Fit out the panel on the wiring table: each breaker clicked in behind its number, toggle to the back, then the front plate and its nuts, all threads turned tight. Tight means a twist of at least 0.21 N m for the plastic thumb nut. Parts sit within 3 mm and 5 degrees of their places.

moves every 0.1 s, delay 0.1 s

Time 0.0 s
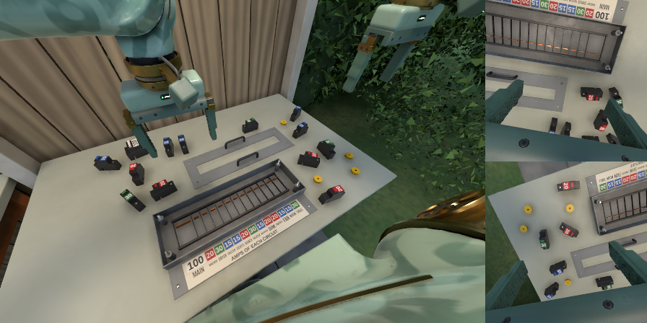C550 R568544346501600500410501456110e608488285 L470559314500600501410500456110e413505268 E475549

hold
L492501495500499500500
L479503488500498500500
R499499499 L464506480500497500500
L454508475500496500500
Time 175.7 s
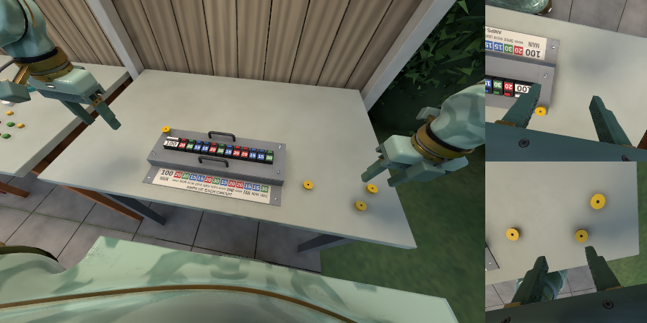C556 R582592298498600501598502481051e633534250 L411574329500600500402500521066e365531272 E509556

hold
hold
hold
hold
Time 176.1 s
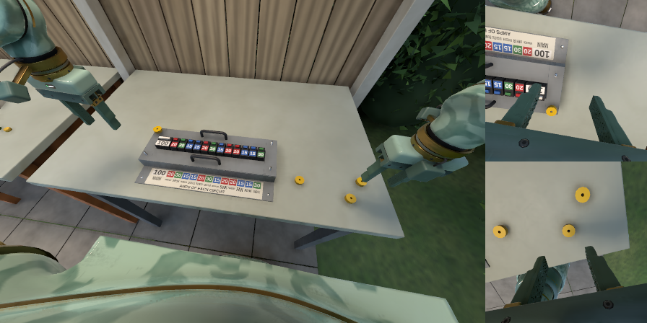C557 R582592298499600500598501481051e635534247 L411574329500600500402500521066e368531272 E509556

hold
hold
hold
R499517499500500499500
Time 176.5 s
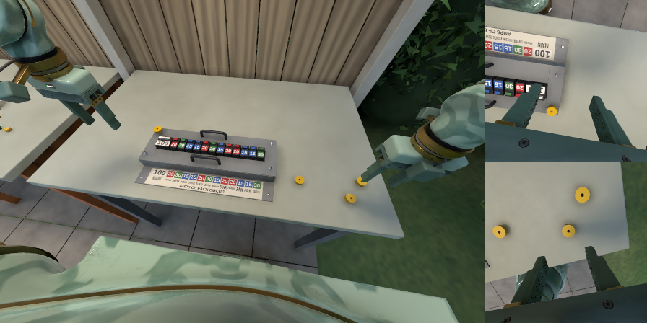C556 R582592298499600500598501481051e635534247 L411574329500600500402500521066e368531272 E509556

R500535499
R500542499499501499500
R500539500
R500528499
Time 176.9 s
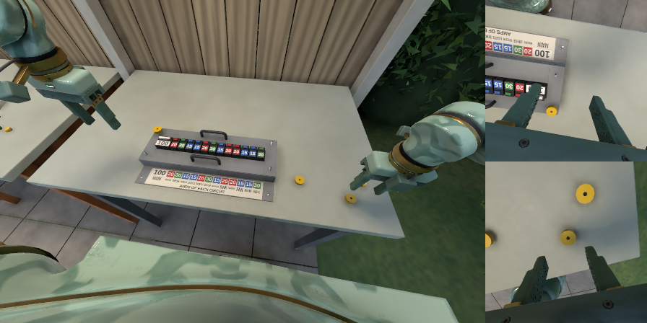C556 R581606298500600499598500481051e634539249 L411574329500600500402500521066e367531272 E509556

R500516499
R500507499
hold
hold
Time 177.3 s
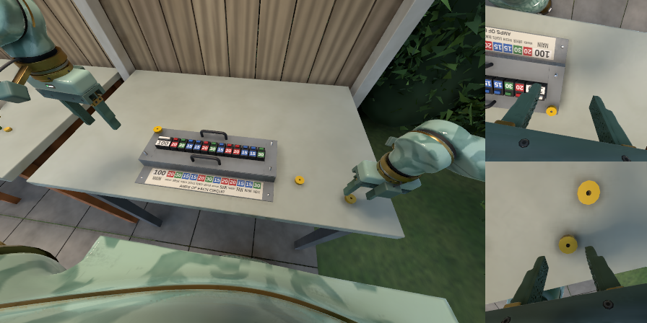C556 R582613297500600499598500480051e634542250 L411574329500600500402500521066e368531272 E509556

hold
R500500500
R501507500501500500496
R503518501
R503524501500500500497
R502524501
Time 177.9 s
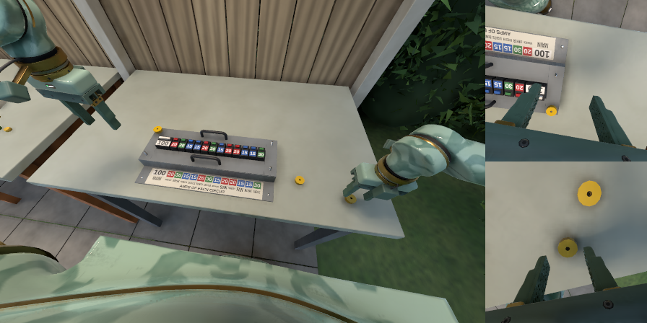C556 R582617298500600500598500480047e634544250 L411574329500600500402500521066e368531272 E509556

R501518500
hold
R500501499
hold
